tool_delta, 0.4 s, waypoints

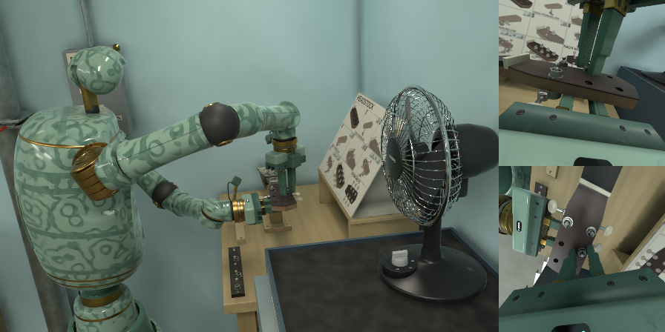R 63 520 1241, 0 100 -1, 77 1 64, 21. L 54 563 1242, 100 -1 9, 9 0 -100, 23. Base. Camera 735, -3 33 94, 100 9 0

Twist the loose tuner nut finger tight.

R500499500500500477479 L501500500500501500477
